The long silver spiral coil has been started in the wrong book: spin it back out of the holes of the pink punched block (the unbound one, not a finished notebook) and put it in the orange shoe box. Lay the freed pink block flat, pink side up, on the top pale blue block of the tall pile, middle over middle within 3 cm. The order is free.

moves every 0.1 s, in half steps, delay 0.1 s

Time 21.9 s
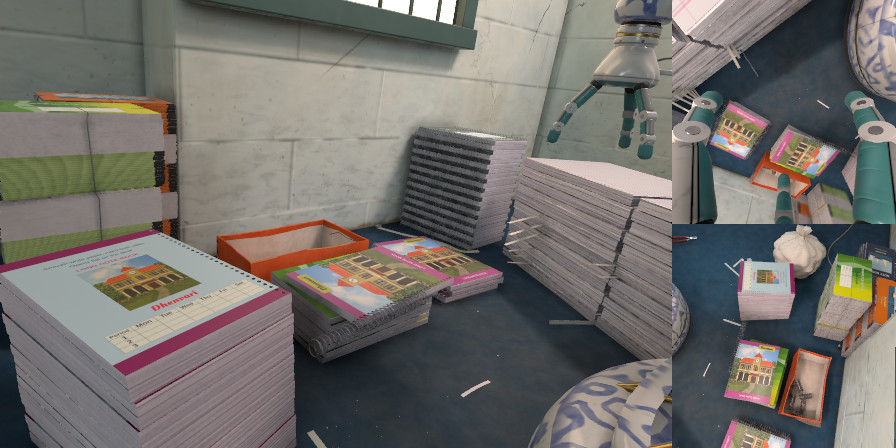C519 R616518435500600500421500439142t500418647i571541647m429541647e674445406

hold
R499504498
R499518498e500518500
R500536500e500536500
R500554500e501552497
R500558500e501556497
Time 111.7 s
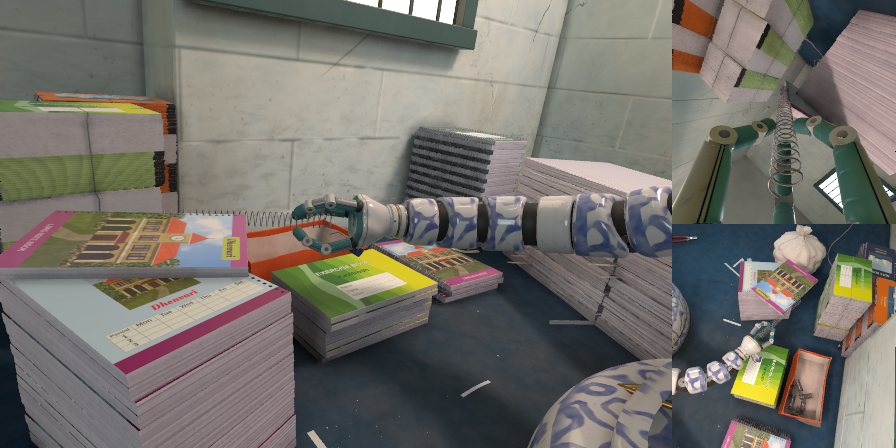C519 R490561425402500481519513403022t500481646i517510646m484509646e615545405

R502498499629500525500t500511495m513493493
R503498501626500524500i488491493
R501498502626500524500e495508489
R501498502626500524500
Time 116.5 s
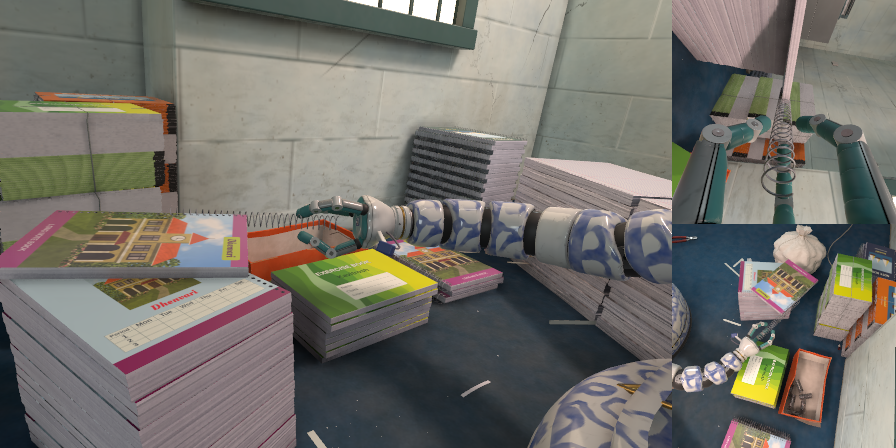C519 R493561425402500481492411544034t500475647i521512646m479512646e611551395

R500498500378500478500
R500498500376500476500e509496513
R500498500375500477500
R499500498375500477500
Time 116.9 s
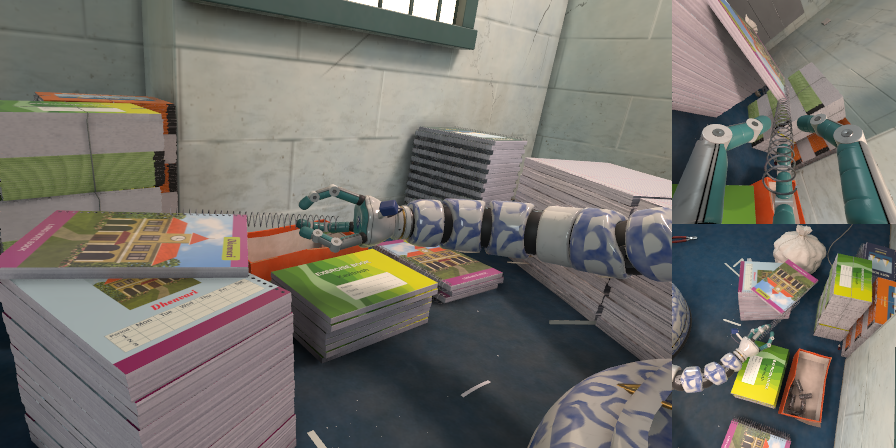C519 R493561425402500481483464592035t500474647i522513647m478512646e612550396

R500500500375500477500
R501498497375500477500e511494512
R502498499375500477500
R501498497376500476500
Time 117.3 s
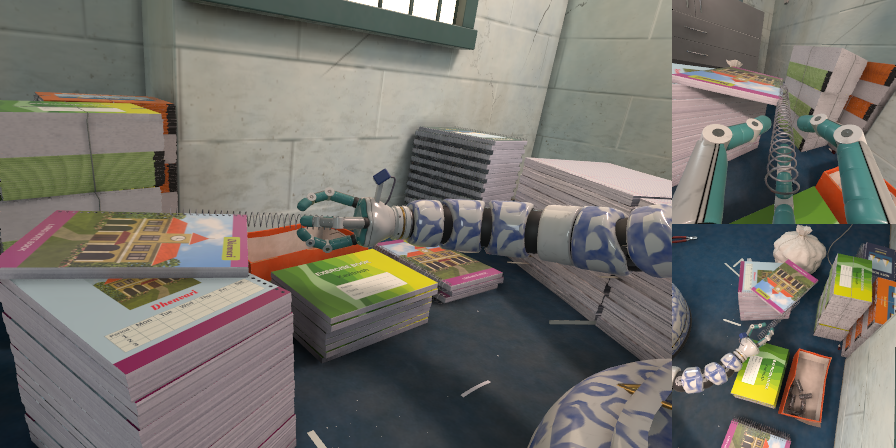C519 R493561425402500481483546587035t500474647i522513647m478512646e614549399

R499498498375500477500
R500500500375500477500
R500500500375500477500e509490516
R502500499376500476500
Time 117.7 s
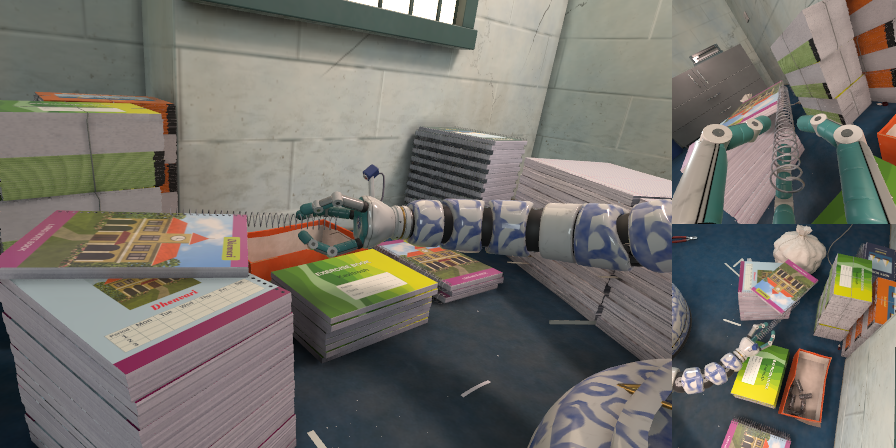C519 R493561425402500481492590542035t500474647i522513647m478512646e615549400

R499498498376500476500
R500498500375500475500
R500498500374500476500
R501498497371500475500
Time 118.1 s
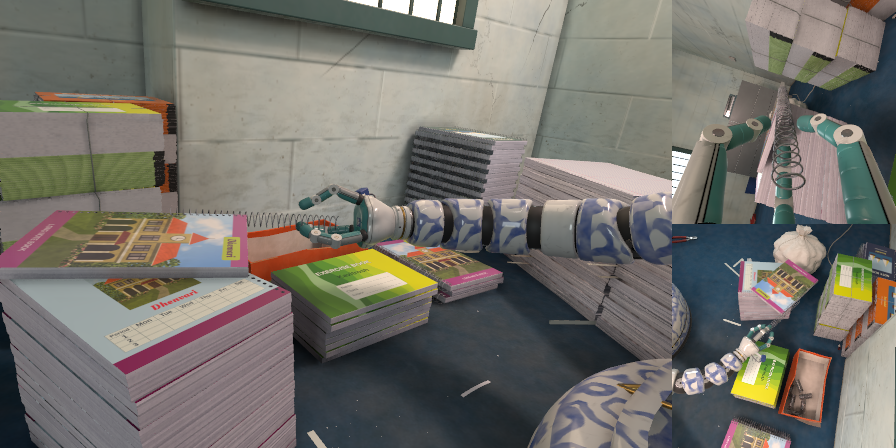C519 R493561425402500481506595470035t500474647i522513647m478512646e616547403

R501498497369500476500
R501498497369500476500e507486517
R502498499369500476500
R499500498371500475500
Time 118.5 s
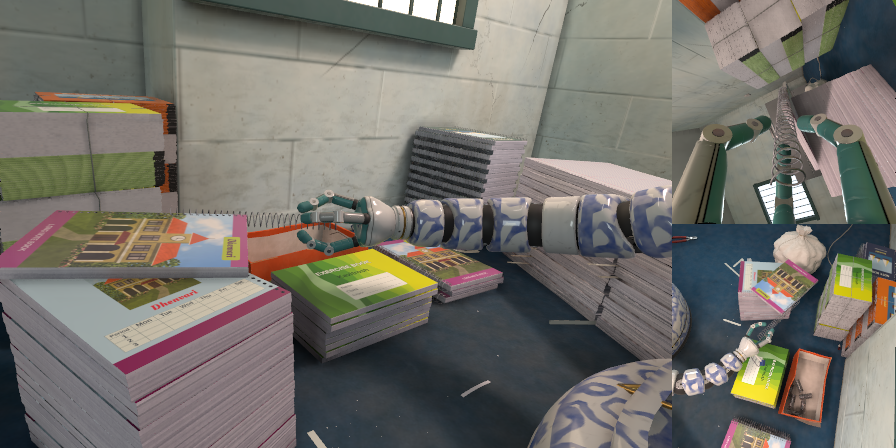C519 R493561425402500481517538409035t500474647i522513647m478512646e618544406

R500500500399500480500
R500498500440500488500
R500498500
hold
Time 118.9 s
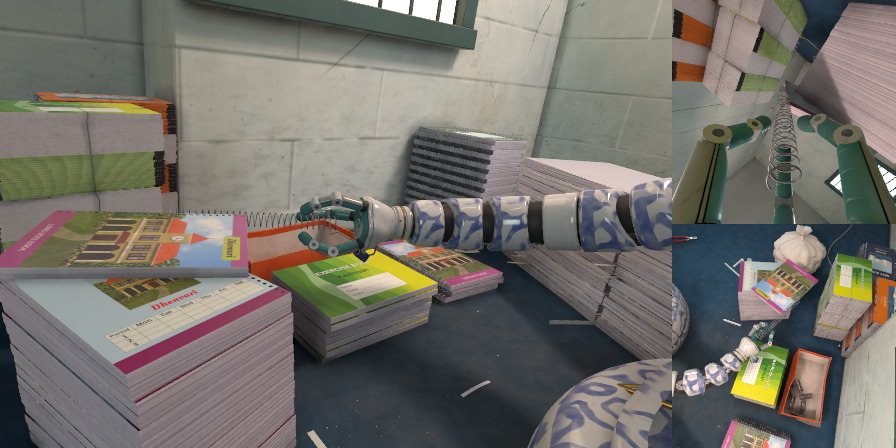C519 R493561425402500481519493402035t500474647i522513647m478512646e618543407

hold
Rt500503500i497498500m501499501
R500496500t500506500i495497500m504498501
Rm504498500
R500496500508500502500t500502499i498499499m502499499
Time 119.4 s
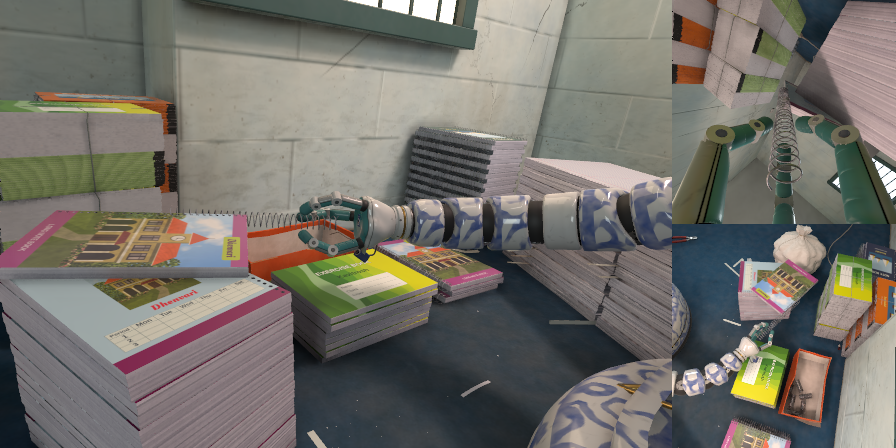C519 R493561425402500481519493402029t500478647i519511647m480512647e618543408

R500496500543500509500t500505498i493496497m507496497
R500496500583500515500t500509496i489494495m511494495
R501498502615500522500t500508497i491495496m509495496
R502498499626500524500t500508497i491495496m509495496e498512487
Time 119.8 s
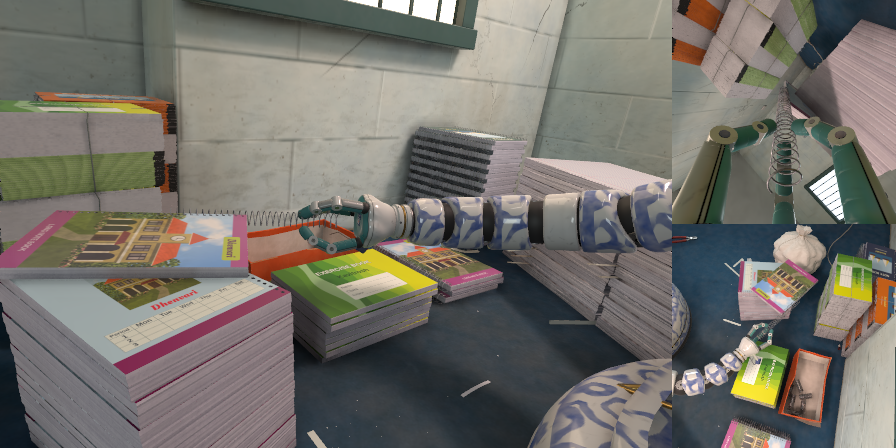C519 R493561425402500481518522404020t500482646i515509645m484509646e618543407

R502498499629500525500t500508496i490494495m510494495
R503498498631500524500t500509496i489493494m511493494
R502498499631500524500t500510496i489492494m513492493
R502500499632500525500i489492494
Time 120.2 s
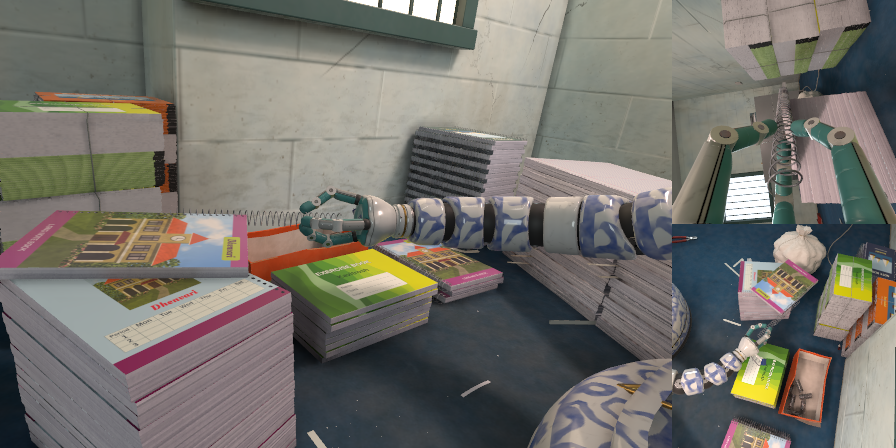C519 R493560425402500482510584446019t500482646i514509645m484509646e618545404

R502500499631498524500e494510487
R502500499629498525500i490493495m512493494
R503500501628498523500t500509496i491493496m511493494
R503500501626500524500i492494496m510494495e493508490
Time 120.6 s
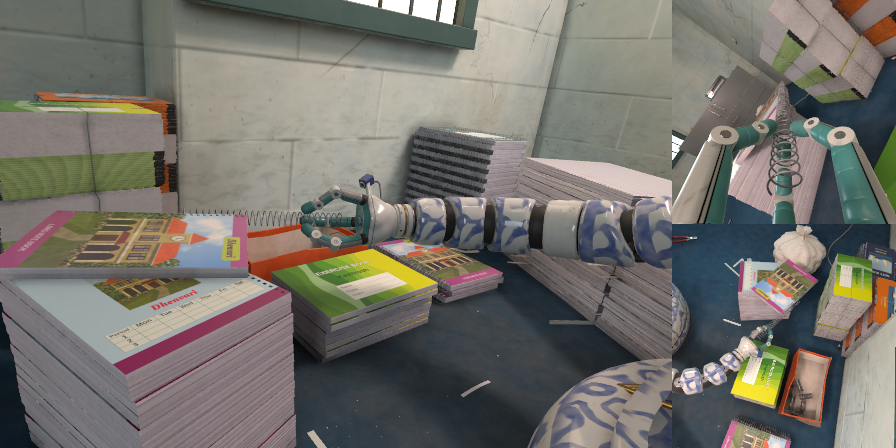C519 R493561425402500481497598519019t500482646i514509645m485509646e617547401

R501498502626500524500i492494497
R500498500625500523500t500508497i493494497m509495495
R500498500625500523500
R503498501625500523500t500507497i493495497m508495496
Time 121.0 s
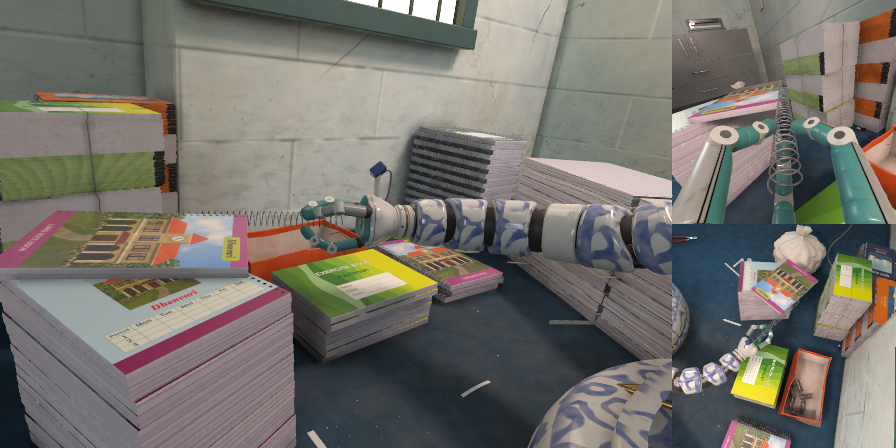C519 R494561425402500482485558580019t500482646i515509645m485509646e616549399

R503498501625498523500i494496497m507495496
R502498499625498523500t500506497e495504496
R500498500624500521500i495496498m506496497
R500498500624500521500
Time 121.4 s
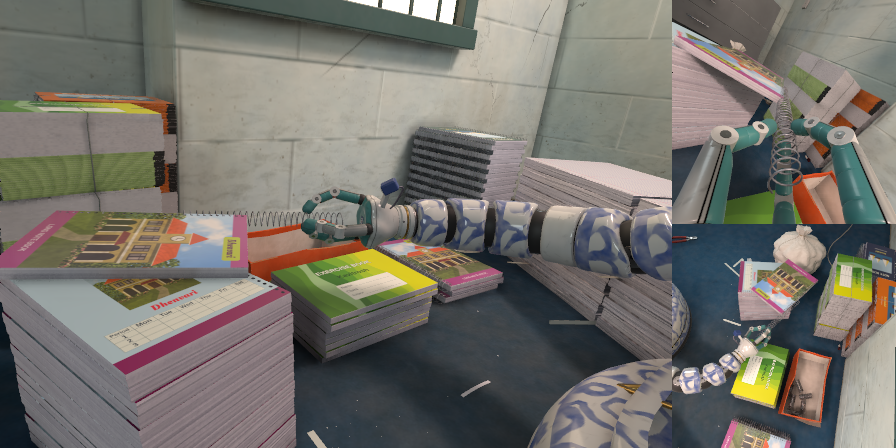C519 R494561425402500481482479596020t500482646i515509646m484509646e614550397

R501496502625500523500t500507497i494496497m507495496
R501498502625500523500i493495497m508495496
R501498502625500523500e494500495
R502498499625500523500t500508497
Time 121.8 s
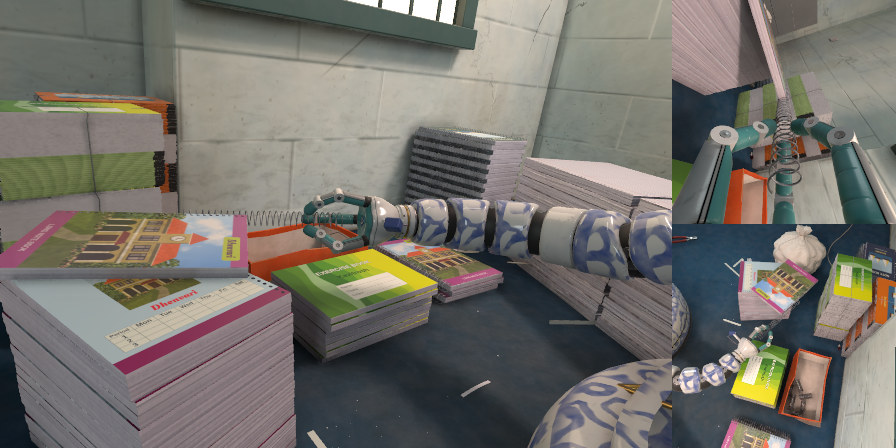C519 R494561425402500482490418557020t500482646i515509646m484509646e613551395

R502498499624500521500
R502498499622500522500
R500498500620500522500
R500498500620500522500t500506497i494496497e496502498
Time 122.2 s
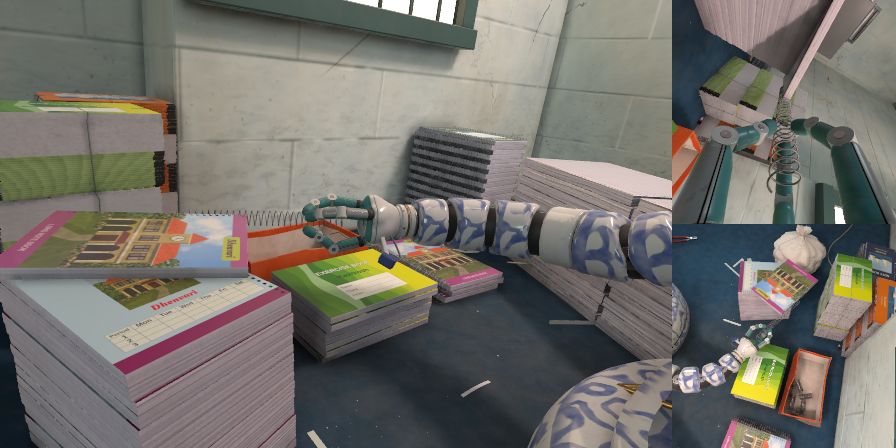C519 R495560425402500481502401489020t500482646i515509646m484509646e612551393

R500498500620500522500m507495497
R502498499620500522500t500505498i495496498m506496497
R503498501617500521500t500506497i494496497m507495496
R503500501590500518500t500507497
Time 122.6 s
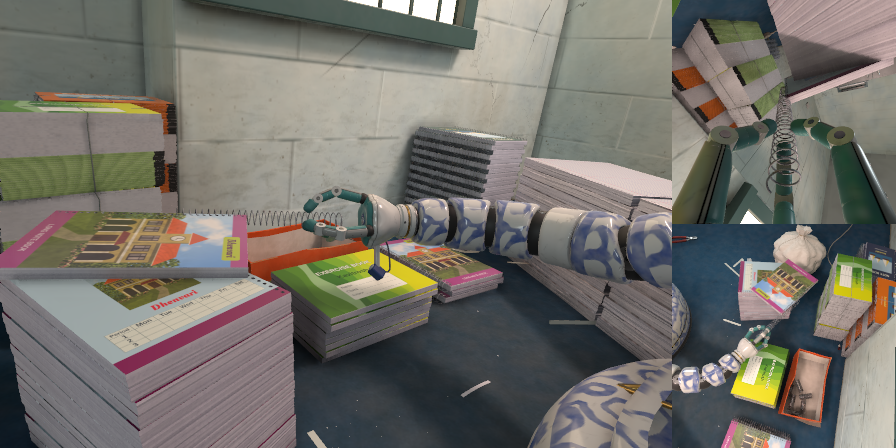C519 R495560425402500481513426434020t500482646i515509646m484509646e612551393

R500500500553500510500m508495496
Ri493495497
Rm509494495
hold
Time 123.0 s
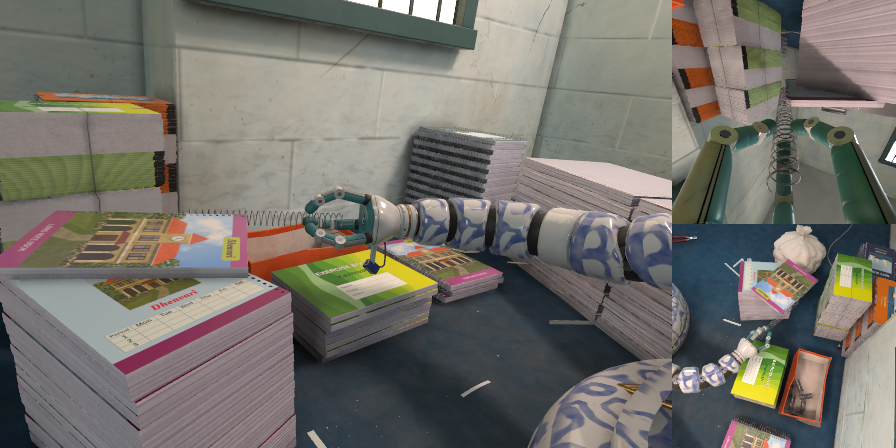C519 R495561425402500481516451414020t500482646i515509646m484509646e611551392

hold
R500502500t500505498i495497498m506496497e505500504
R500504500494502499500t500501500i499499500m501499500e507500507
R500504500461502493500t500498500i501501500m499501500e510500508
R500502500423500488500t500496500i503502500m497502500
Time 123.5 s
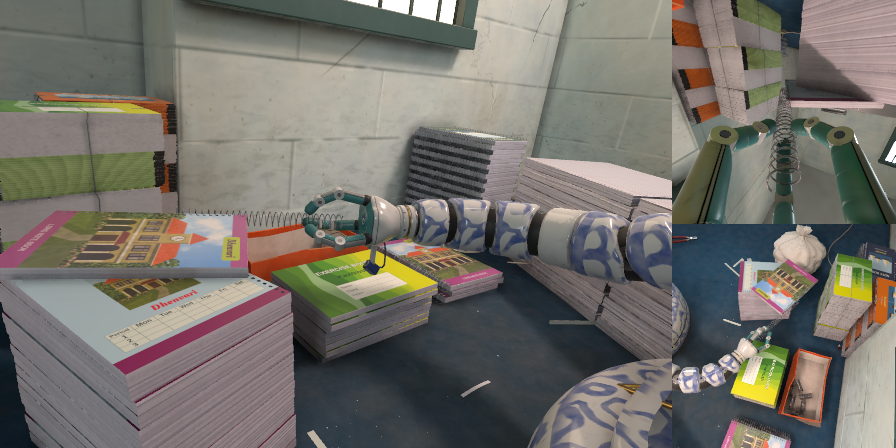C519 R495561425402500481516450415020t500482646i516509646m484509646e612551393

R501498497394500481500t500495500i504502500m496502500
R501498497383500479500t500497500
R501496497380500478500i502501500
R499498498378500478500t500499500i502501500m498501500e508498509
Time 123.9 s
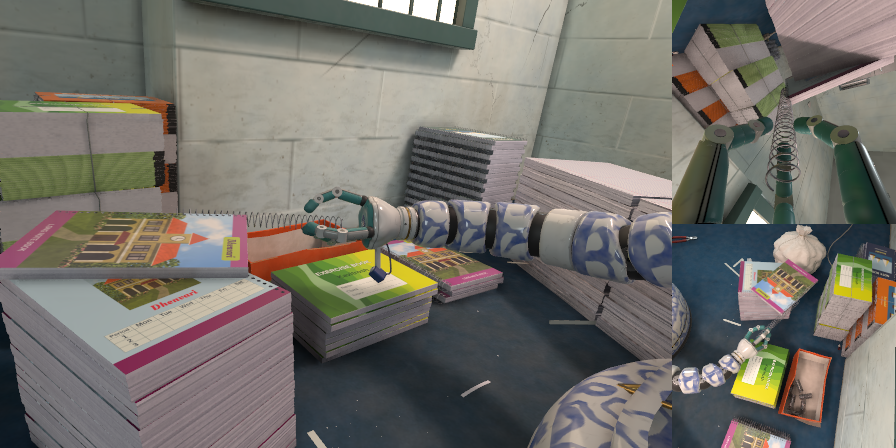C519 R495561425402500482509414451029t500477646i519511646m481511646e613551394

R499498498378500478500i502502500m498501500
R499498498378500478500t500498500
R500498500380500478500m499501500
R500498500380500478500e508496512
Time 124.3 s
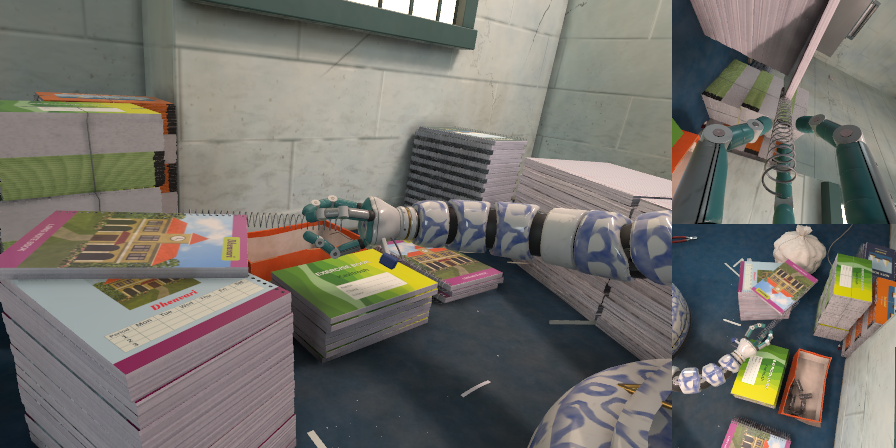C519 R495561425402500482496402520033t500476646i521512646m479512646e614551395

R500498500380500478500
R500500500379500477500
R500500500378500478500
R500498500378500478500e511494512
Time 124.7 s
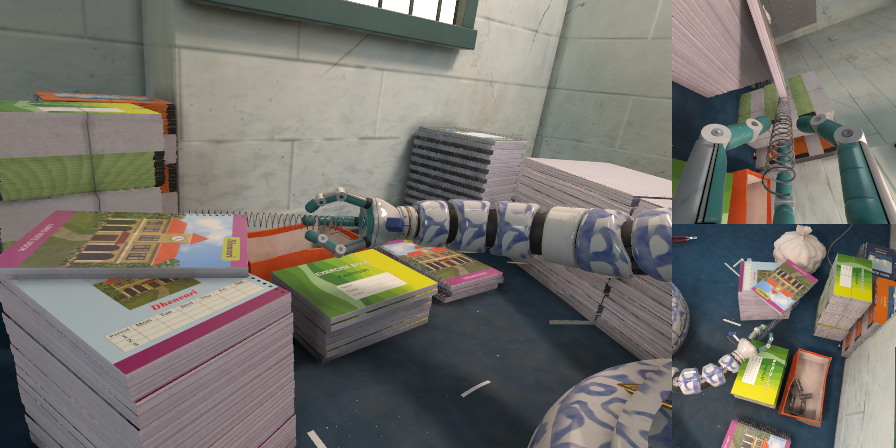C519 R495561425402500481484447583034t500475646i522513646m478513646e615550397

R501498497378500478500
R502500499375500477500
R501500497375500477500
R501500497374500476500e510492515
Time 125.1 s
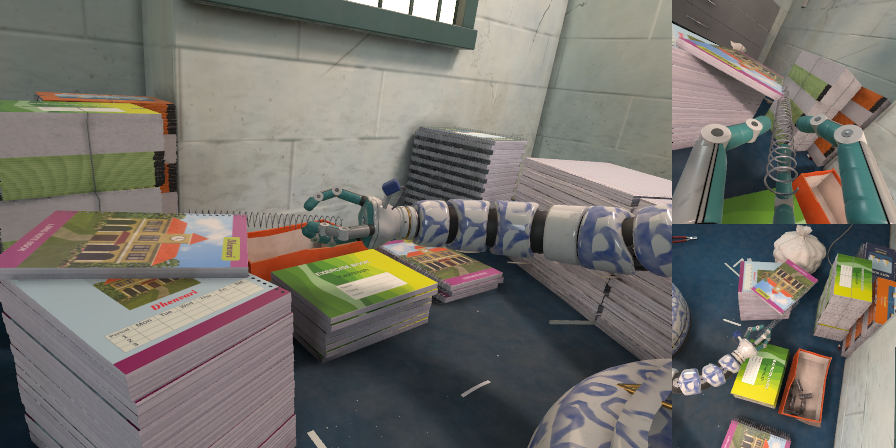C519 R495561425402500481482509598034t500475646i522513646m478513646e616549399

R500498500374500476500
R499500498374500476500
R500500500372502477500
R502500499372502477500e510488515
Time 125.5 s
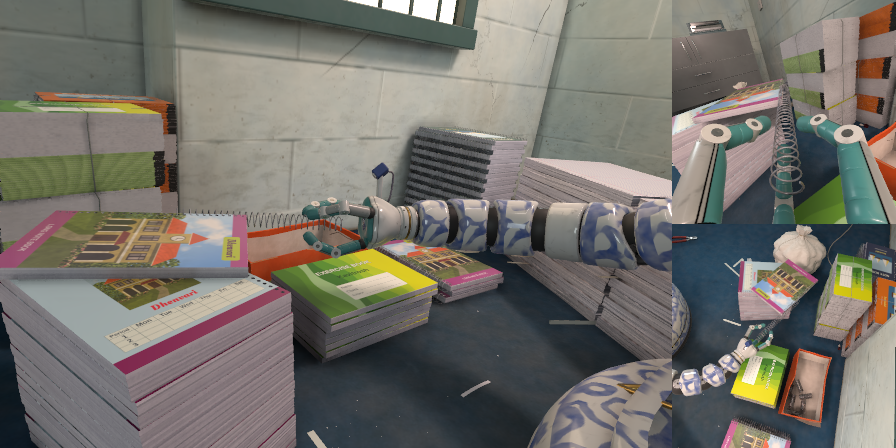C519 R495561425402500481489581558034t500475646i522513646m478513646e618548402

R502500499372500477500
R501500497372500477500
R499498498369500476500
R499496498368500475500
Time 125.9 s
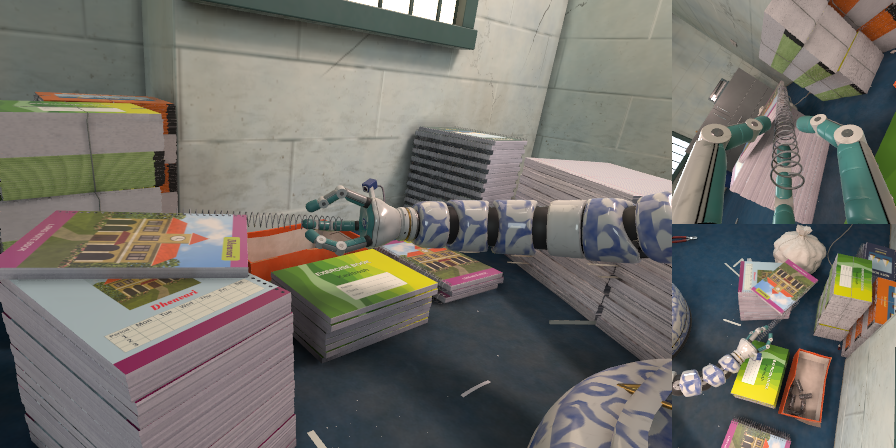C519 R495562425402500482502599487034t500475646i522513646m478513646e619546404

R499498498368500475500
R501498497368500475500e506484520
R500498500369500476500
R499496498368500477500
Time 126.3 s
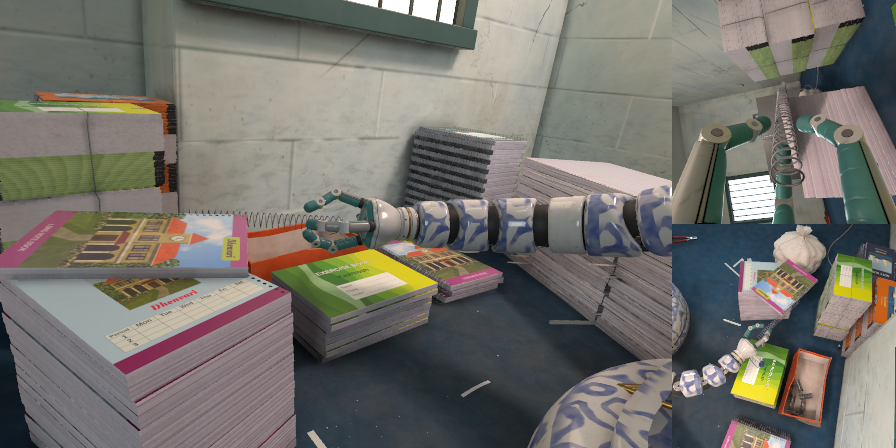C519 R495562425402500481515560421034t500475646i522513646m478513646e621543407

R498496501375500477500
R500498500410500482500
hold
hold
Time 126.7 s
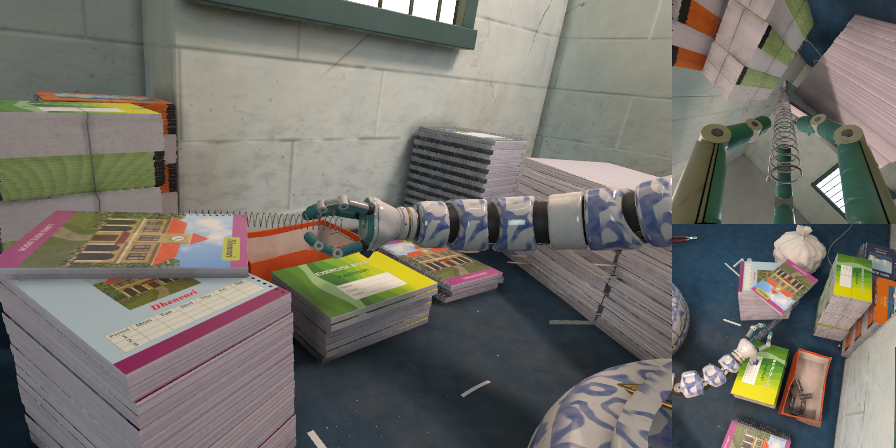C519 R495561425402500481519501402034t500475646i522513646m478513646e621542409

R500500500
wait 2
R500498500500500500500t500504500i497498500m504498500
R500496500
R500494500t500504500i497498500m504498500
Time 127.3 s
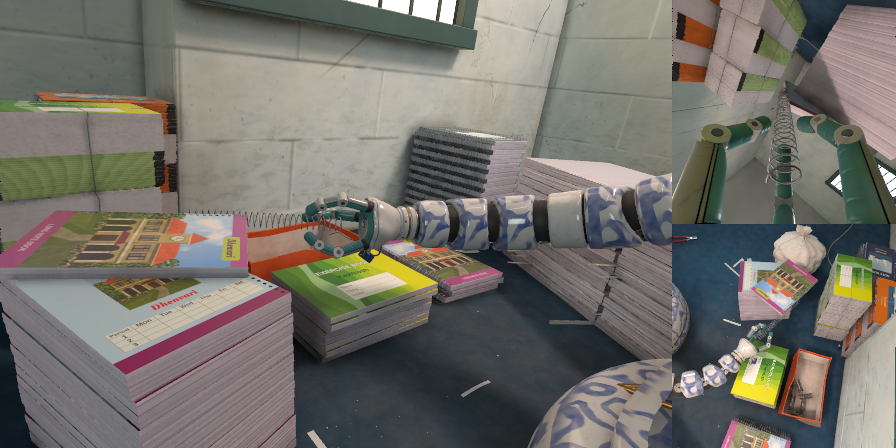C519 R495561425402500481519494402033t500475646i521513646m479512646e621542409

R500494500508500502500t500504500i496498500m504498500
R502496499543500509500t500502499i497498499m503498499
R502498499585500517500t500506497i492495496m508495496
R502498499615500522500t500506497i492495496m508495496
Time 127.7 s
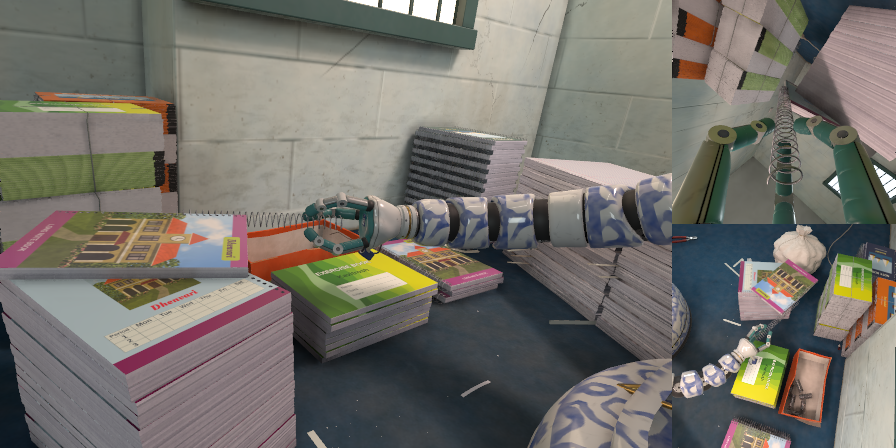C519 R495561425402500481519507402023t500480646i517510646m484509646e621542408

R500496500628500523500t500507498i491494496m509495496
R500496500631500524500t500508497i490494495m509495495
R500496500632500525500t500510496i489493494m511494494
R502498499632500525500t500511495i488492493m512494493
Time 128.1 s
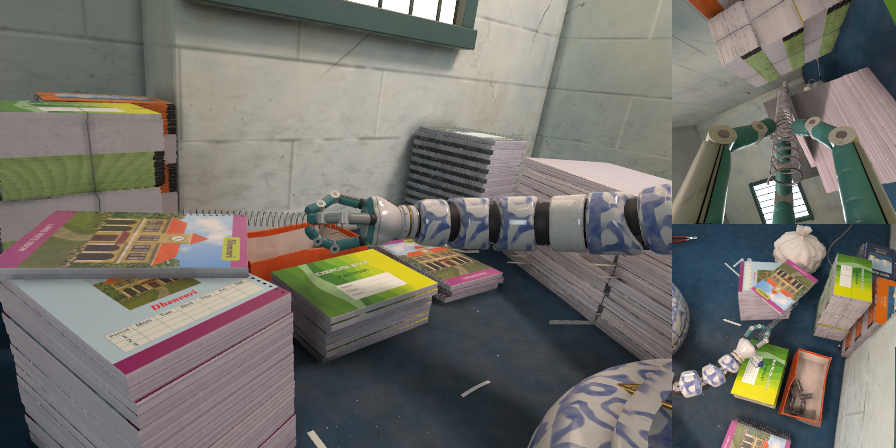C519 R495561425402500481514566426020t500481646i515510645m486508645e621544406

R503498501632500525500i489491494
R503500501631500524500
R503500501628500523500i490491495e495510489
R502500499626500524500
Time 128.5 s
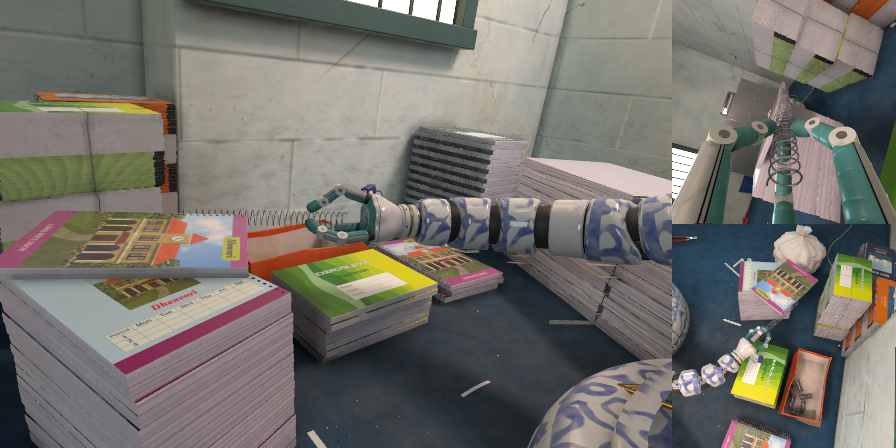C519 R496560425402500482501600494019t500482645i514510644m486508645e619547402

R502500499625500523500
R503500501625500523500
R503498501627500522500
R503498501627498522500e493504493
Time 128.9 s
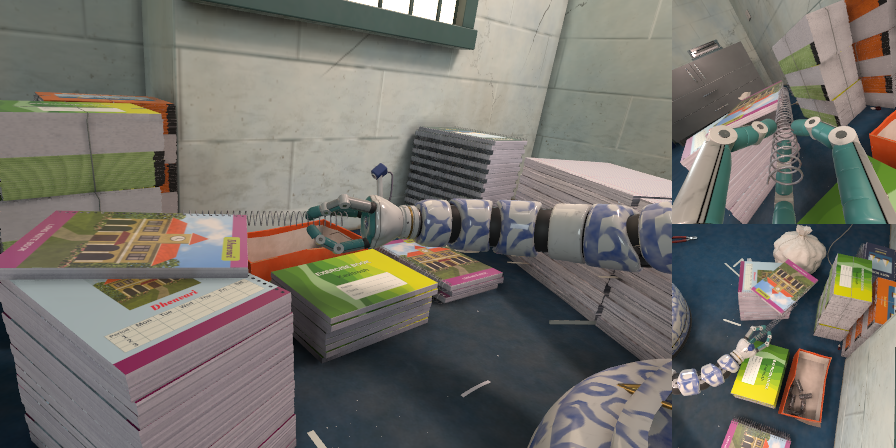C519 R496561425402500482489577562019t500482645i515509645m486508645e618549399

R502498499627498522500
R502498499627498522500
R500498500626500524500
R500498500626500524500e493504493
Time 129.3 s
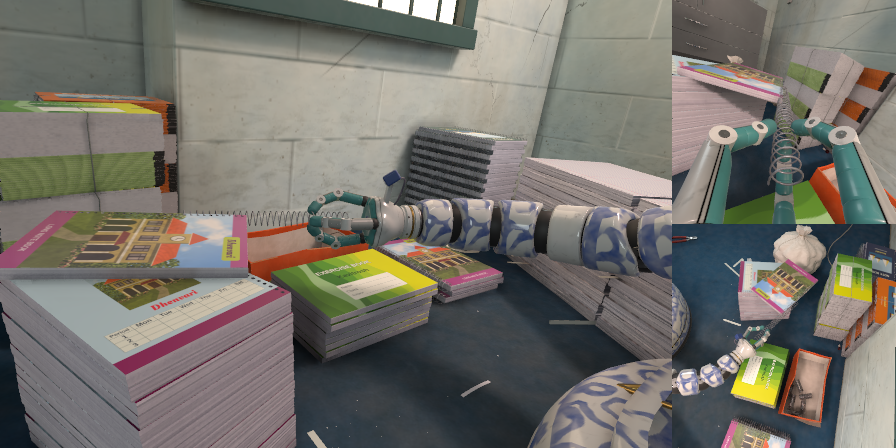C519 R496561425402500482482513598019t500482645i515509645m486508645e617550397

R501498502625500523500
R500498500624500521500
R500498500621500520500i489491494m511493494
R502500499621500520500
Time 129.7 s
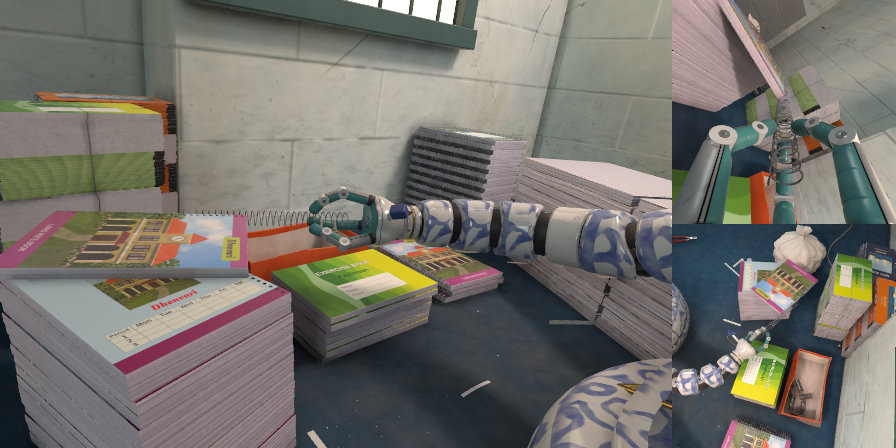C519 R497560425402499482485442580019t500482645i515509645m486508645e616551396

R503498501621500520500
R502498499621500520500e497502495
R502498499620500522500
R502500499620500522500
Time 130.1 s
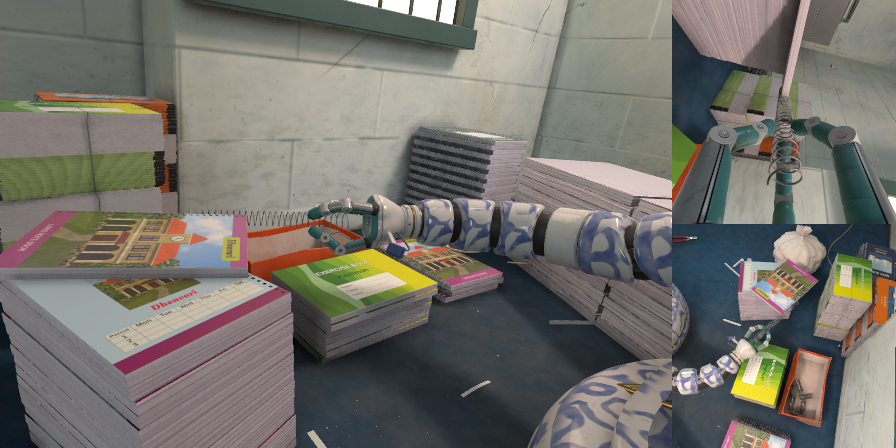C519 R497560425402500482496403523019t500482646i516509645m486508645e615551394

R503498501620500522500
R500498500620500522500
R501498502618500523500e502500499
R500500500611502520500
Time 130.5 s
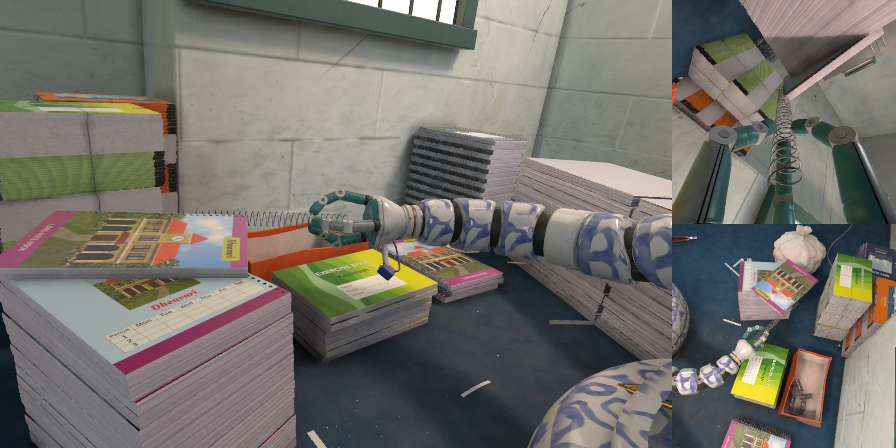C519 R497560425402500481509411455019t500482646i516509645m486508645e614551393

R503500501578502514500
R500498500542502508500
R500498500514500503500
hold
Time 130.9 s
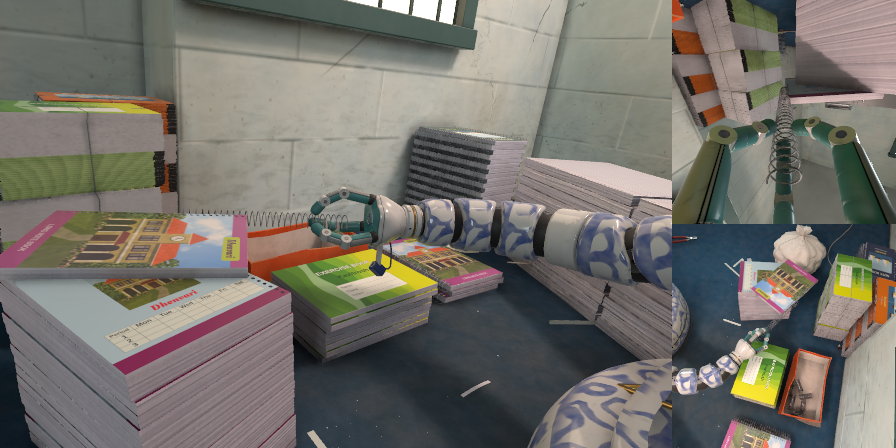C519 R497560425402500482515446417019t500482646i516509645m486508645e614552392

hold
R500504500t500508496i492493496m508495495
R500508500493500500500t500503499i497498499m503498499
R500506500461502493500t500499500i501501500m499501500e505500504
